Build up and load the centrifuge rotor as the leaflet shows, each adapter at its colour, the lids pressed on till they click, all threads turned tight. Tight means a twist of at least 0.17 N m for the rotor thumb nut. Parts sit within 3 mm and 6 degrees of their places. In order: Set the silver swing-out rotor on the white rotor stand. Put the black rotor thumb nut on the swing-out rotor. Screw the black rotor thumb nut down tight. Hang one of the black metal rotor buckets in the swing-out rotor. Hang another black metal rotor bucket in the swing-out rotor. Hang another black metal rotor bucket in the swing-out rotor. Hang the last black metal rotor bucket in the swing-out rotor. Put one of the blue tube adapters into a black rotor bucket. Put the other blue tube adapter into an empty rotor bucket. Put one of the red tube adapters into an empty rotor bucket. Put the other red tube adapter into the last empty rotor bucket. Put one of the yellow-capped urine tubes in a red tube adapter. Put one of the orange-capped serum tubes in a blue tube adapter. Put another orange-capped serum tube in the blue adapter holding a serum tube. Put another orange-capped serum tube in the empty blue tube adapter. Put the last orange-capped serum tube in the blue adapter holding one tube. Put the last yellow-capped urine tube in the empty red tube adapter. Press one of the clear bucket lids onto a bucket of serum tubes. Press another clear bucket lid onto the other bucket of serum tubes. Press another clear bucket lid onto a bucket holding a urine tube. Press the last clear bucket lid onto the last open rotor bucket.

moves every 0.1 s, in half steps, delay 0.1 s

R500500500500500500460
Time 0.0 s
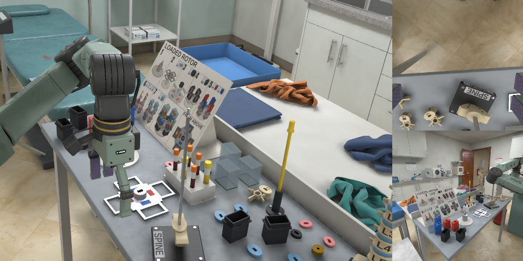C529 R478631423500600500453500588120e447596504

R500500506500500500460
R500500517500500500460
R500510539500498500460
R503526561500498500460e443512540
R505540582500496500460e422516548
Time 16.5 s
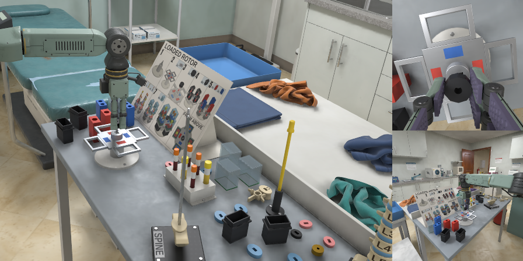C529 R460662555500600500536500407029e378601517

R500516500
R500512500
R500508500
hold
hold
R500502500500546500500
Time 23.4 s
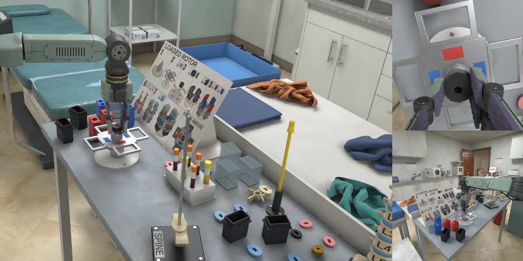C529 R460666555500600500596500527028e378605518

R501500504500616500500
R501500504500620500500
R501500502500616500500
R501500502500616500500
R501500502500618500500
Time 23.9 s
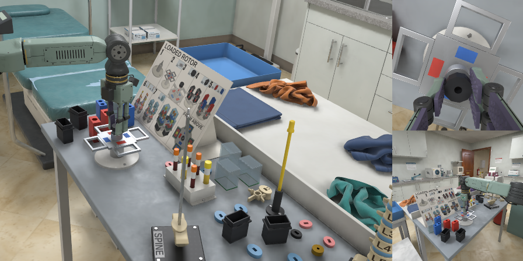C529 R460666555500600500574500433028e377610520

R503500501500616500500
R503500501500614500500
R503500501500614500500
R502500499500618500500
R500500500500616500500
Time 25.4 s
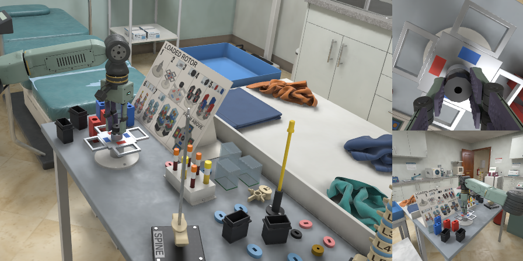C529 R461666555500600500420500560028e378620522

R498500501501530502500
hold
hold
R498500501500496500510
R498500501500488500500
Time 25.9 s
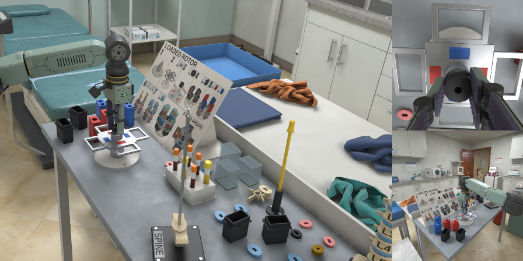C529 R461666555500600500443500582028e378621522

R498500501500452500500
R500500500501412502500
R500500500500392500500
R502500499500386500500
R500500500500386500500
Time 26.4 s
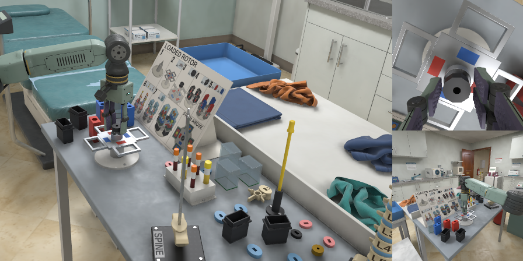C529 R460666555500600500410500543038e378620522

R500500500500384500500e500498500
R500500500500384500500
R500500500500386500500
R500500500500386500500
R500500500500386500500
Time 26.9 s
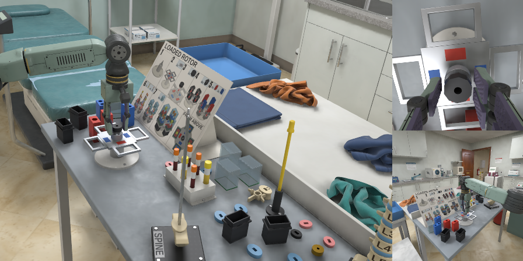C529 R461666555500600500415500447038e378618521

R500500500500386500500
R500498500500384500500
R500500500500384500500
R500500500502384499500
R500500500502388499500
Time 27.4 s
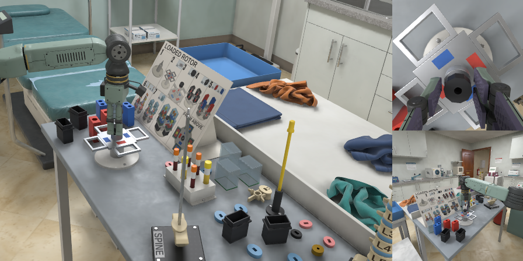C529 R461666555500600500500500400038e378614521

R498500501500386500500
R498500501499384498500
R500500500500384500500
R500500500500386500500
R500500500500386500500
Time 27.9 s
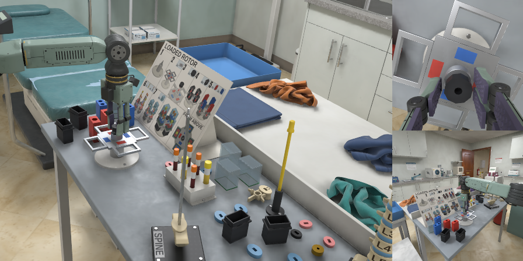C529 R460666555500600500584500446038e377610520

R500498500500386500500
R500500500500384500500
R500500500500386500500
R500500500500388500500
R500498500500384500500
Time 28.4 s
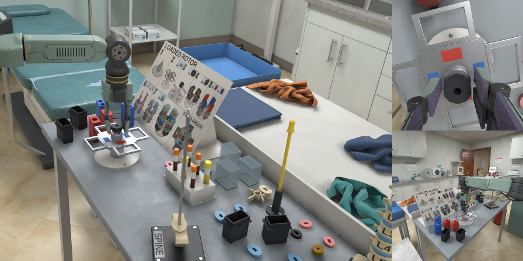C529 R460666555500600500591500542038e378604518

R500500500500386500500e501482493
R500500500500386500500
R500500500500394500486
R500498500500432500500
R500500500500484500500
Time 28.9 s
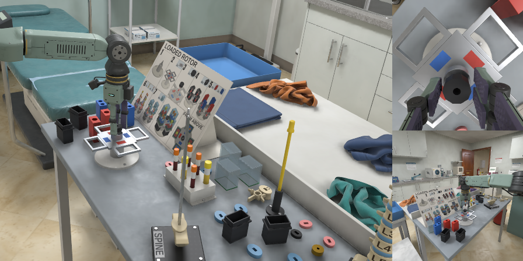C529 R460666555500600500514500599038e379598516

R500502500500542500500
R501502502500588500492
R500502500500610500500
R500502500500616500500
R500502500500614500504
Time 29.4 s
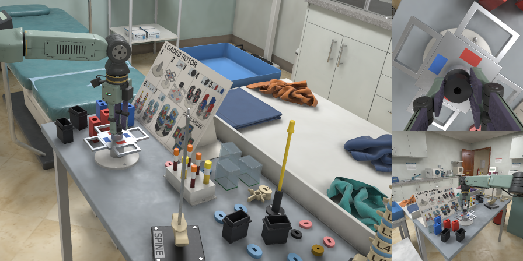C529 R460666555500600500550500586028e379600517

R500502500500616500500
R500502500500616500500
R500502500500616500500
R500502500500614500500
R500502500500616500500e499528507
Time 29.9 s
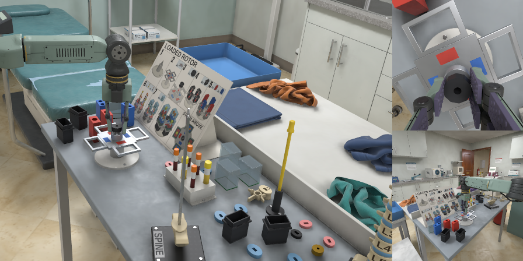C529 R461666555500600500600500504028e378606519

R500502500500614500500
R500502500500616500500
R500502500500614500500
R500502500500614500500
R498502501500616500500
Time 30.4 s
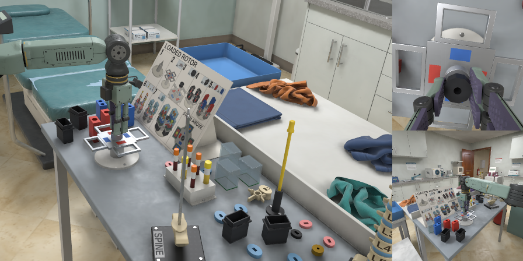C529 R461666555500600500556500417028e377612520

R498502501500614500500
R498502501501614502500
R498502501501614502500
R498502501500616500500
R499502503500616500500
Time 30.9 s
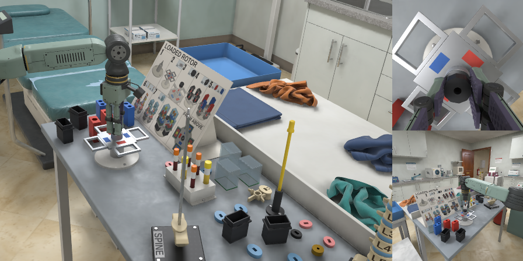C529 R461666555500600500460500408028e377616521

R499502503501616502500
R499502503501612502500
R501502502500614500500
R501502502500614500500
R501502502500614500500
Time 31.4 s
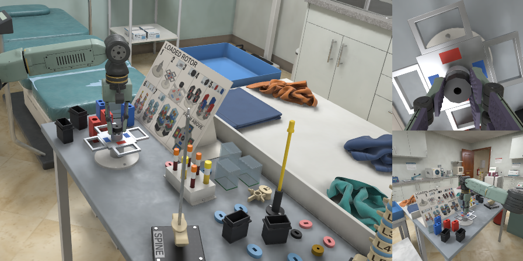C529 R461666555500600500401500485028e378619521

R501502502500614500500
R501502502502614499500
R501502502502606499500
R501502502500568500500
R501502502500530500500
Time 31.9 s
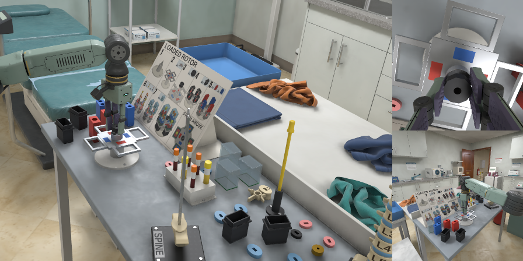C529 R460666555500600500433500574028e378621522

hold
hold
R501502502500496500510
R501502502500488500500
R501500502500452500500
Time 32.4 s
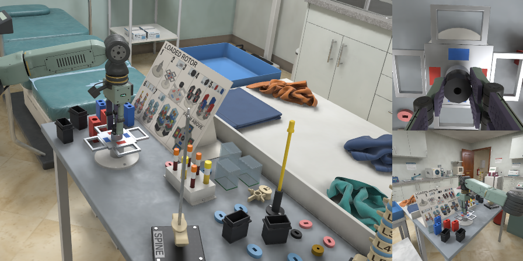C529 R460666555500600500443500582030e378621522

R502500499502412499500e500498500
R501500497502390499500
R499500498500384500500
R498500501500384500500
R501500502500386500500
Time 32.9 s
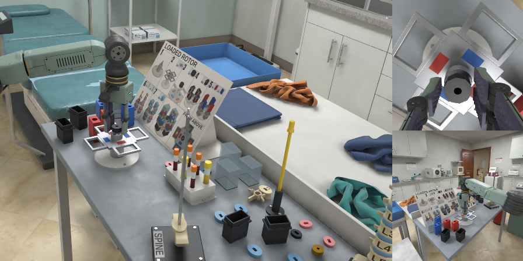C529 R460666555500600500403500525038e378620522

R500500500500384500500
R500498500500384500500
R500500500500386500500
R500500500499384498500
R500500500499386498500
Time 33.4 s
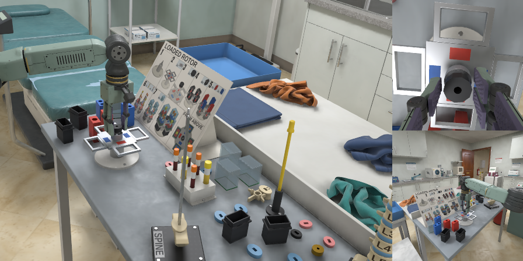C529 R460666555500600500427500431038e378617521

R500500500500386500500
R500500500500386500500e502492499
R500500500500384500500
R500500500500386500500
R500498500500386500500
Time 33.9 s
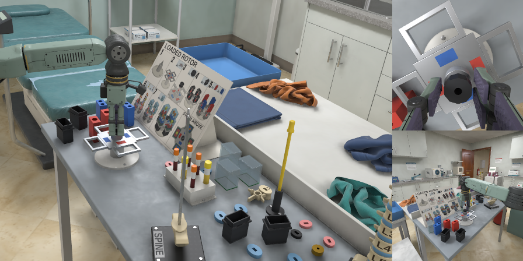C529 R461666555500600500519500402038e377614521

R500500500500386500500
R500500500500386500500
R500500500500384500500
R500500500500386500500
R498500501500386500500
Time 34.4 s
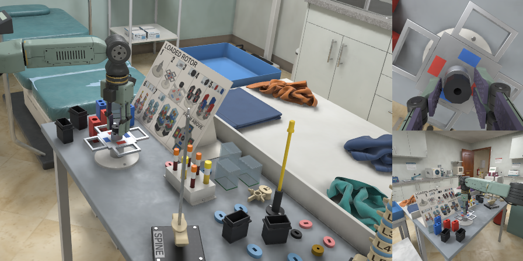C529 R461666555500600500593500463038e378609520

R500500500500384500500
R500500500500384500500
R500500500500386500500e500484496
R500500500500386500500
R500500500500384500500
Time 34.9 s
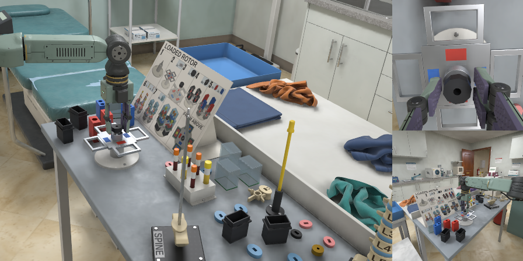C529 R461666555500600500581500558038e378604518

R500500500500384500500
R500500500500392500486
R500498500500430500500
R500498500500484500500
R500500500500544500500
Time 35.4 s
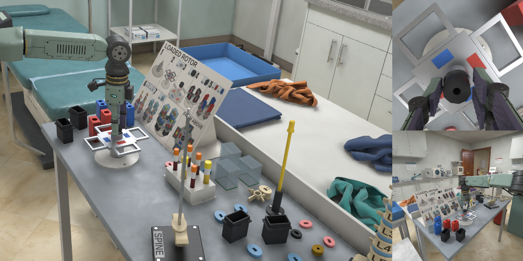C529 R461666555500600500505500600033e379598516

R500502500500588500500
R500502500500610500492
R498502501500612500500
R498502501500616500500
R499502503500616500504
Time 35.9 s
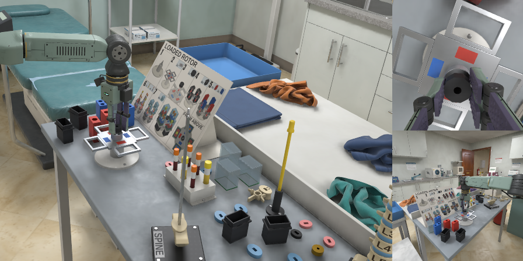C529 R461666555500600500567500574028e378602518

R501502502500616500500e497530508
R501502502500612500500
R501502502500612500500
R499502503500614500500
R499502503500616500500
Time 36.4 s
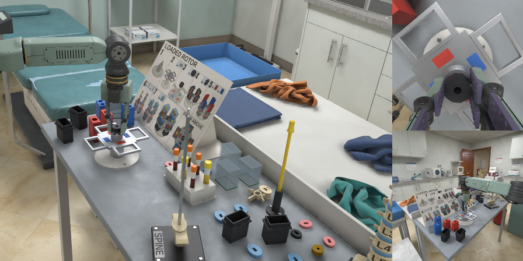C529 R461666555500600500599500484028e377609519

R501502502500616500500
R501502502500616500500
R501502502500614500500
R501502502500616500500
R501502502500612500500
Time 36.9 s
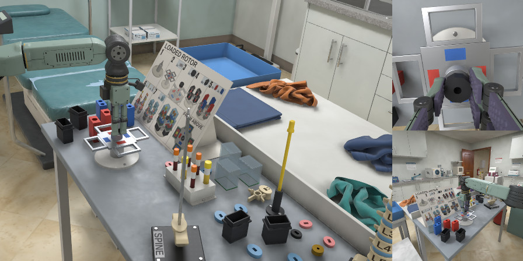C529 R460666555500600500537500407028e377613520

R501502502500614500500
R501502502500616500500
R501502502500614500500
R501502502500614500500
R500502500500614500500
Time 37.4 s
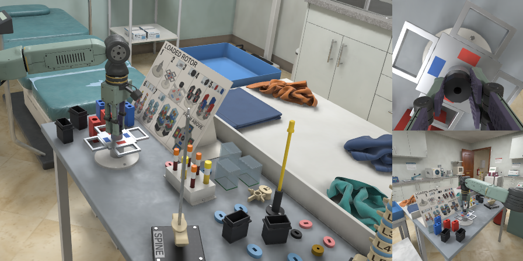C529 R460666555500600500442500419028e377617521

R500502500500614500500
R500502500500614500500
R500502500500616500500
R500502500500614500500
R500502500500612500500
